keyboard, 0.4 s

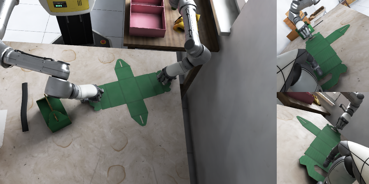R -134 934 469, 10 99 3, 94 -10 33, 22, tips 15 24 122, 17 77 123, 7 47 81, -11 43 72. L 232 932 596, -10 99 -3, 94 11 33, 23, tips 15 -23 122, 17 -78 124, 7 -47 81, -11 -43 72. Base. Camera 944, 8 87 48, 100 -9 0

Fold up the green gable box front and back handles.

R> d3 r12 w1 L> a3 r11 s1 x1
